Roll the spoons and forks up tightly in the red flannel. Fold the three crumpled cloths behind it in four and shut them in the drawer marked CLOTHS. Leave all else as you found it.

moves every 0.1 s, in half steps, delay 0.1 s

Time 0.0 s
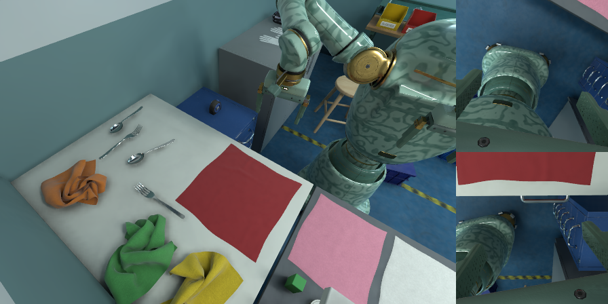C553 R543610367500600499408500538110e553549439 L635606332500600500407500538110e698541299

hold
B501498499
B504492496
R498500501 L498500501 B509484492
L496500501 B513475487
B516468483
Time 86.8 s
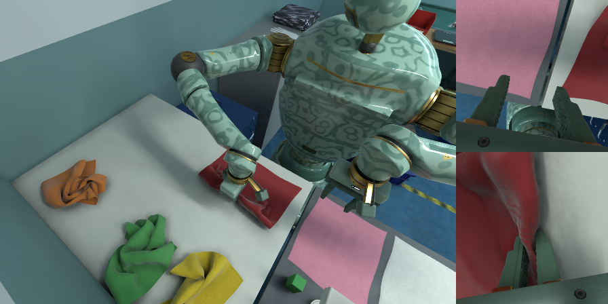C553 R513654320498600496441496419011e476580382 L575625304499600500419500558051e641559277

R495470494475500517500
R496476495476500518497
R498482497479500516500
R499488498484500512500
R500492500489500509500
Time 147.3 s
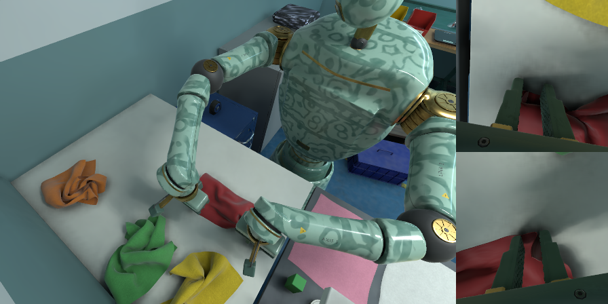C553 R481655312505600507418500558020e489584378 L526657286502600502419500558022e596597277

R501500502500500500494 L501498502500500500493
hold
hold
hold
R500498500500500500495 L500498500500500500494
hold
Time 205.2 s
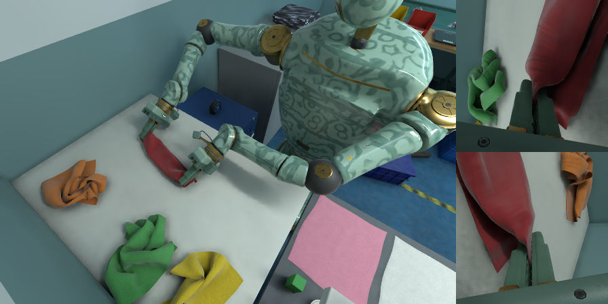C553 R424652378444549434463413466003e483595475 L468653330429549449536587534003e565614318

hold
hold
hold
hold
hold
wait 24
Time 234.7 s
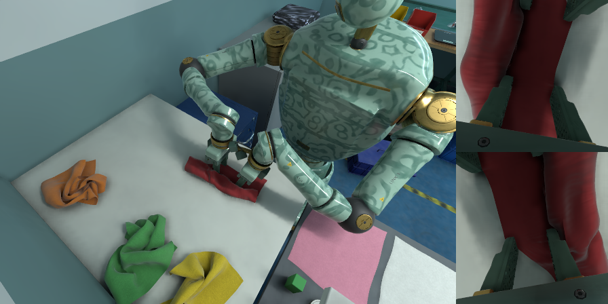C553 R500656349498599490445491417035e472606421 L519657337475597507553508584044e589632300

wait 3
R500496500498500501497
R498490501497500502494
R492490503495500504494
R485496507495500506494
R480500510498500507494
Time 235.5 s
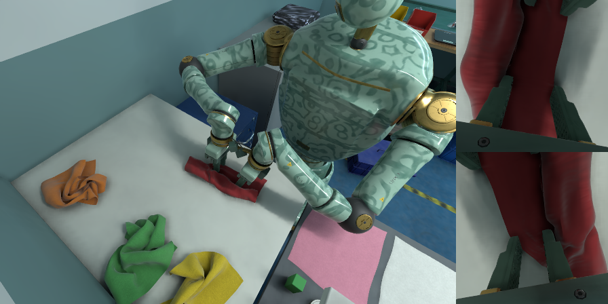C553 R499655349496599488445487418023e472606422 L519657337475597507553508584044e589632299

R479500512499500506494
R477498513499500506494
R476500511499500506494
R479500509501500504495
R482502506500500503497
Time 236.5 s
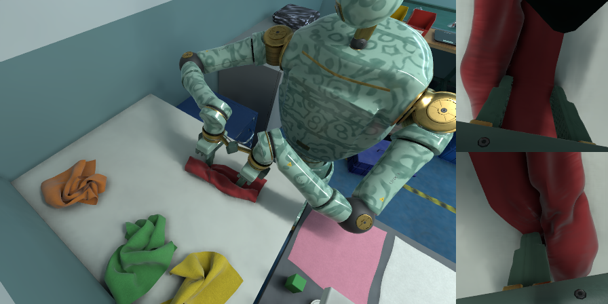C553 R490655353489599487446483418000e471605428 L519657337475597507553508584044e589632299

hold
R496502498
R494504495
R494506495
R498508497
R499506498
hold
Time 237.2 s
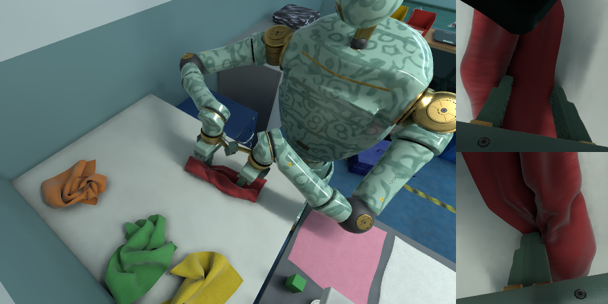C553 R489656352489599487446483418000e471606428 L519656337475597507553508584044e589632299

hold
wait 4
R500504503500500500506
R499502506500500500510
R501502507
R499504508500500500505
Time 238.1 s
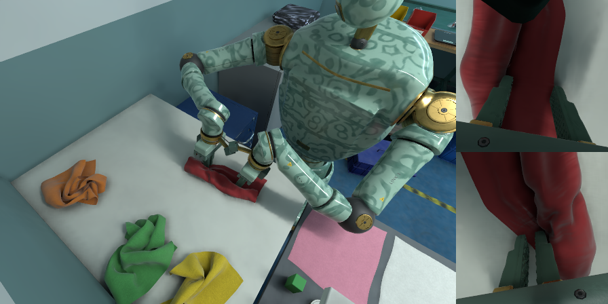C553 R489656352489598486446483418010e471606428 L519657337475597507553508584044e589632300

R499504508
R499504508502500499506
R499504508503500498500
R499504508504500499506
R499504508506500498500
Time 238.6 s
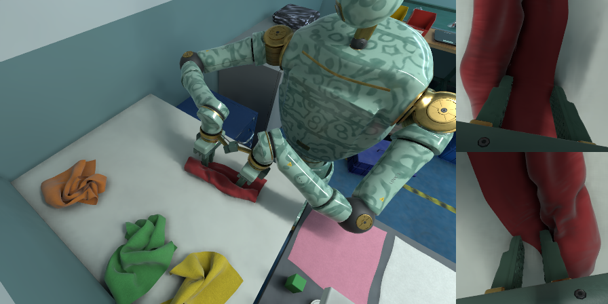C553 R489656353490599487446484418020e471606430 L519657337475597507553508584044e589632300

R499504508505500496507
R499504508505500496500
R499504508504500499504
R501504507504500499500
R501504507504500499500
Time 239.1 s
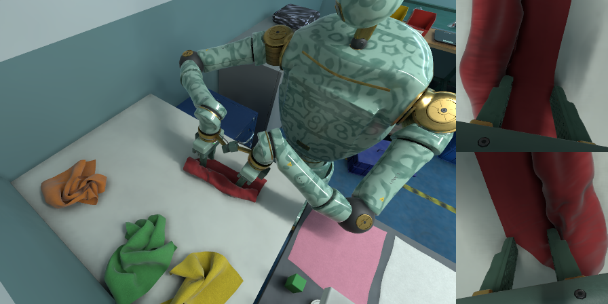C553 R488656355492599491445488417036e471605430 L519657337475597507553508584044e589632300

hold
R501502504502500499500
hold
R500502503502500499503
hold
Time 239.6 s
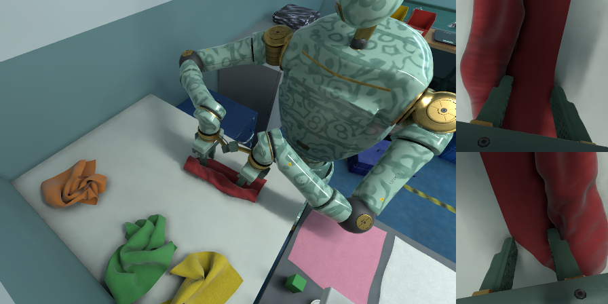C553 R488656356494600493445490417036e471604430 L519657337475597507553508584044e589632299

hold
hold
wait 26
R500496500497500502497
R498490501495500504494
R495490504495500504500
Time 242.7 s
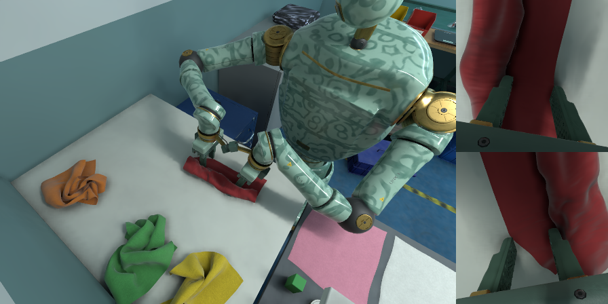C553 R488656356493600492445490417037e471604430 L519657337475597507553508584044e589632300

R491494505494500502494
R484498505
R479498509496500501494
R478498507
R476500506496500501494
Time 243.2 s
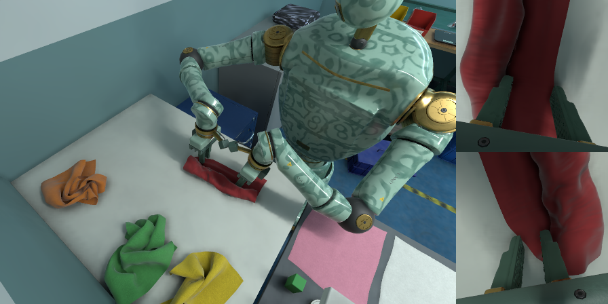C553 R485655357492599488445486417021e471604434 L519657337475597507553508584044e589632299

R474500502
R477502500498500501495
R482504499
R486508498498500501497
R492508499
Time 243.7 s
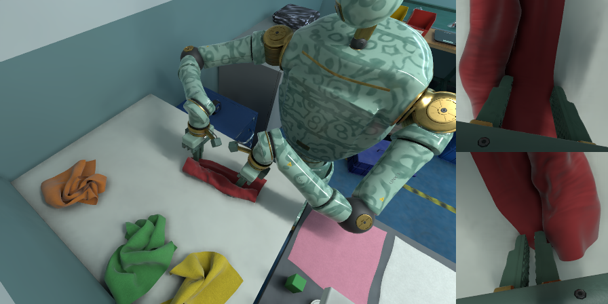C553 R479655358491599486446484418009e471604437 L519657337475597507553508584044e589632299

R497506500498500501497
R500504500
R500504500
hold
hold
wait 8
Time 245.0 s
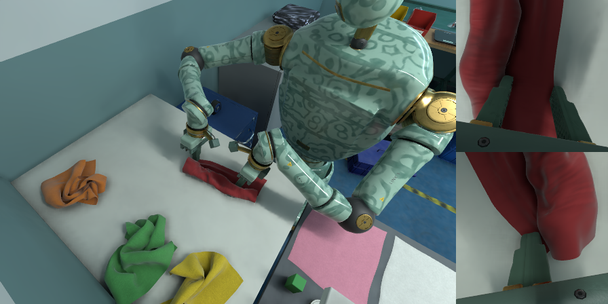C553 R478656358491598485446482418000e471605438 L519657337475597507553508584044e589632300

hold
hold
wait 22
R500504503500500500510
R499504506500500500509
R499504508
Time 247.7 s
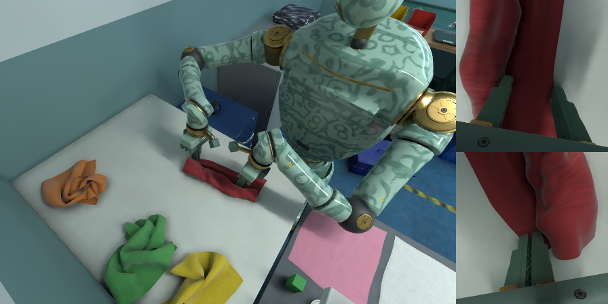C553 R478656358491598485446482418010e471605438 L519656337475597507553508584044e589632300

R499504508503500500506
R499504508
R499504508502500499510
R500504510502500499500
R500504510503500498506
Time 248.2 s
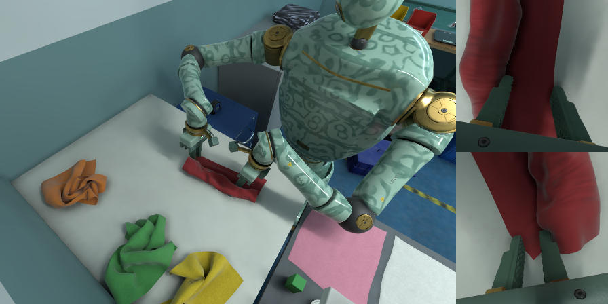C553 R477656359491599486446483418019e471605439 L519657337475597507553508584044e589632300

R500504510506500498500
R499504511506500498506
R500504510505500496500
R499504508505500496504
R499504508504500499500
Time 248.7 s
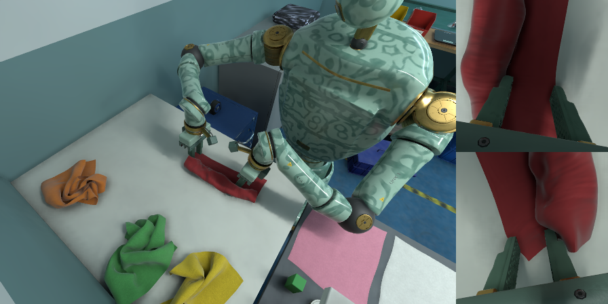C553 R477656361494599489445487417030e471604440 L519657337475597507553508584044e589632300

R499504508503500500500
R501502507503500500500
R499502506
hold
hold
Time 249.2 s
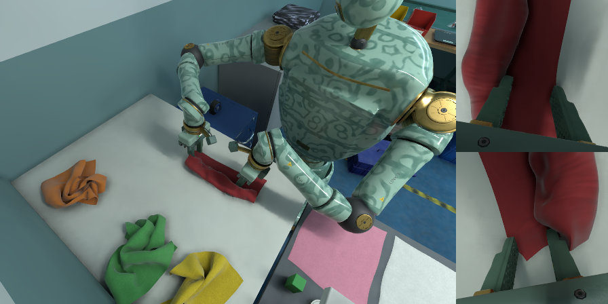C553 R477656363495600492445490417034e471603440 L519657337475597507553508584044e589632300

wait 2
R501490504502500496497 L504492502500500500494
R501480507502500493500 L508480501502500499500e497490492
R493472508504498492503 L515468493502500496500e497478482
R485472507504498489511 L523462484502502493504e498466471
R476476506505500486500 L530464477500502490500e506460465
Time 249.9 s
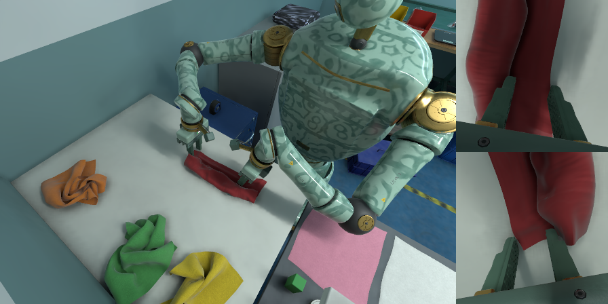C553 R476653364499600493445494417036e471601440 L521653337476597508553506584038e589629298

R471482505506500488505 L535472473501502489504
R472484504506500488500 L537480469503502488500
R473486501507498487504 L539486465506502488503
R472484496510498487500 L536490462509502488500
R474486492511498489500 L531494458512504486503
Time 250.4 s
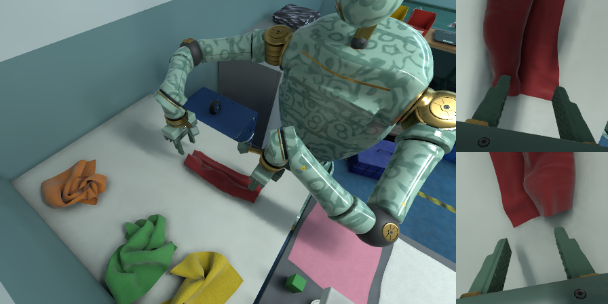C553 R469648365511599499446505416051e470598438 L529646329486598510555499583049e593620288

R474486490511498489500 L525496458515504486500e527492479
R474490490513498487503 L521496456516504485500e522494483
R479492489511500489500 L518498461515502486500
R484494489509500493500 L514498466513502490500
R488494491508498494500 L512498476509502493500
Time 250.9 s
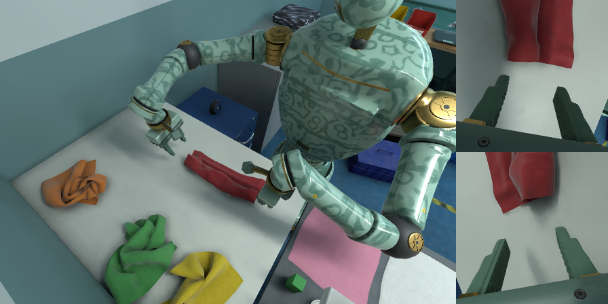C553 R462645362523597510448521417054e469595427 L536645318498597523556482581052e600618282

R492496493505498496500 L507498482508502494503
hold
hold
R501498502500500500500
L503500500
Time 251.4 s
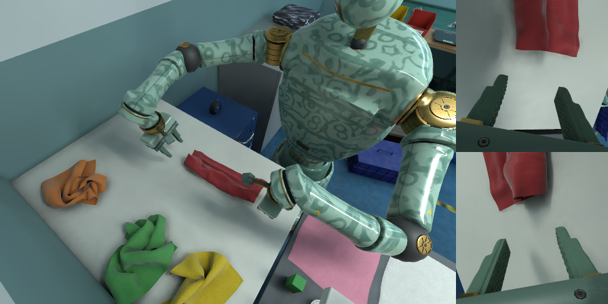C553 R460645361526596514450525417054e470594422 L537645314503596529556474579055e601617281

hold
hold
hold
R505500496507500499507 L492498503504498495503
R511500491514498499516 L484500505506498488509
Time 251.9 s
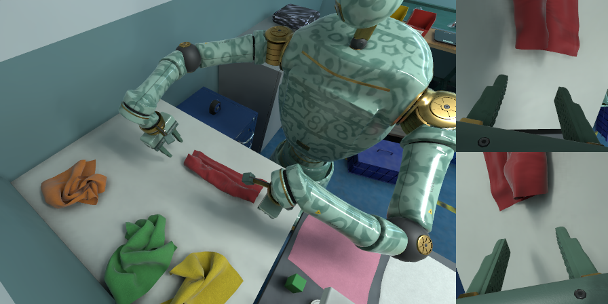C553 R460645361526595515450526417055e470594422 L538645314503596529556474579055e602617281

R516500485519496498500 L476502508509496483500
R522502483523496497506 L473504514512496480504
R525502480523498497500 L469506519514496482500
R528504481522498496500 L469510519515496483500
R531508481518500494500 L473512521515498486500
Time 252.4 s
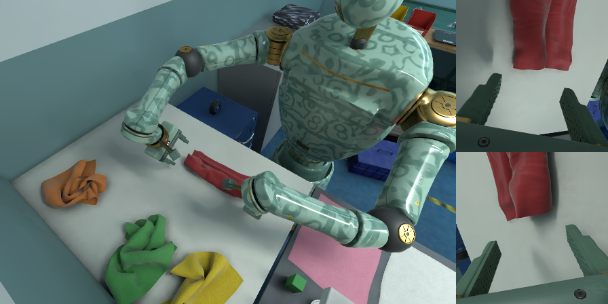C553 R466645356528590533453543423076e472591409 L530646317517590540548457577068e592612285

R532512483514500492500 L479514522513500490500
R526514488511500494500 L486516518509500495500
R519516495508500497500 L491518515506500498500
R512516499 L496516508e495520514
R507514502 L499512506
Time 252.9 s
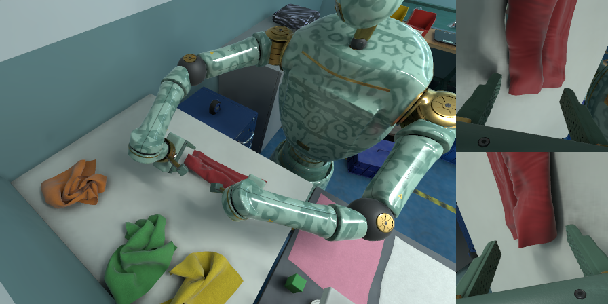C553 R472649353532585543456553428076e476592399 L526651322523585548544447572068e584613290

L502506503
hold
L501502502
R500500500
hold
R501500502500500500496 L501502502500500500497
L502502503
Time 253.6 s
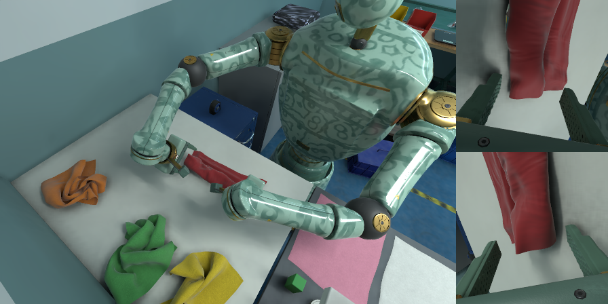C553 R473651353532585543456553428076e476593399 L526652322523585547545447573067e584615292

R504502505500500500489 L504502505500500500494
R505502506 L506504508
R505502506500500500492 L506502508503500500493
R505502506 L505504509
R505504506500500500492 L503502508500500500493
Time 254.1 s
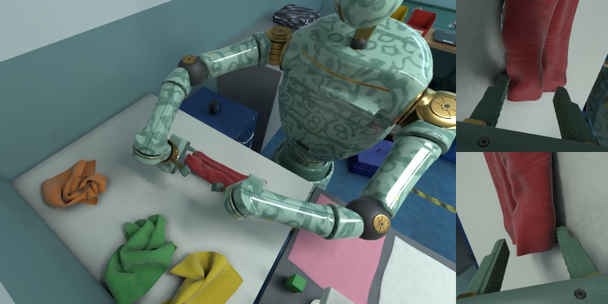C553 R473652355532585543456553428056e475594400 L527653323523585548545447572052e585616291

R505504509 L505504509
R505504509500500500493 L506504508500500500493
R505504506 L506504505
R506504505499500498491 L504504505500498500490
R505504506 L505504506500500500490
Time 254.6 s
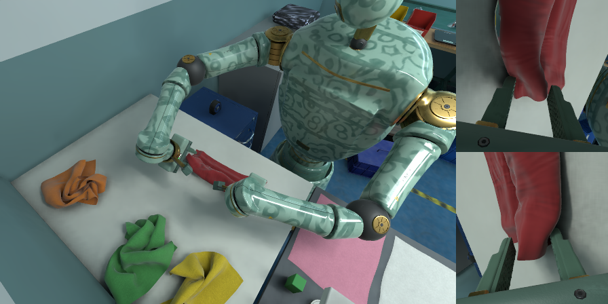C553 R474653356532585543456553428032e475594402 L527654325523585548545447572028e586617292

R503504508500500500492 L505502506500500500493
R504504505 L505504506
R504504505500500500492 L504504505500500500490
R504502505 L502504506500500500493
R502502506500500500493 L502502506500500500492
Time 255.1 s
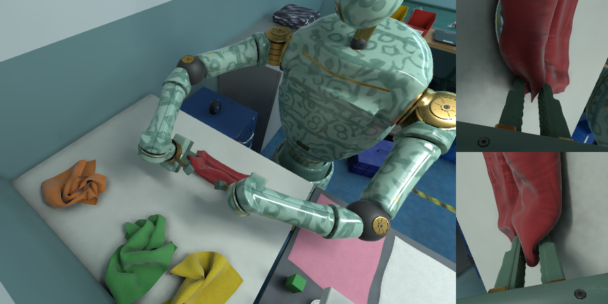C553 R475654357533585542456553428016e474595404 L528655326523585548544447573014e587619292

R504504505 L504502505
R502504503500500500497 L502504503500500500497
R502502503 L502504503
R502502503
hold
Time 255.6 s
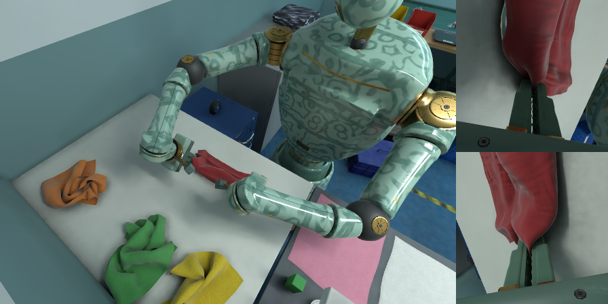C553 R476655358533585542456553428003e474596405 L529656327523585548544447572004e587620292

hold
L501502502500500500490
hold
R501502502 L501504502
hold
hold
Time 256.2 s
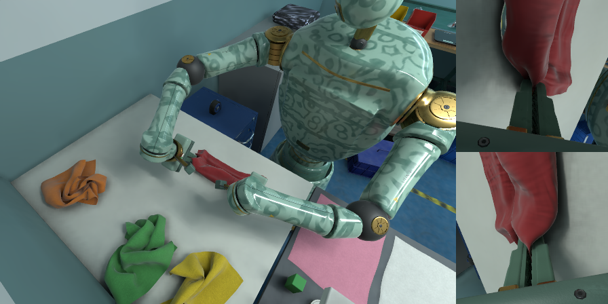C553 R476656358533585542456553428003e474596405 L529656327523585548544447572003e587620292

hold
hold
hold
hold
hold
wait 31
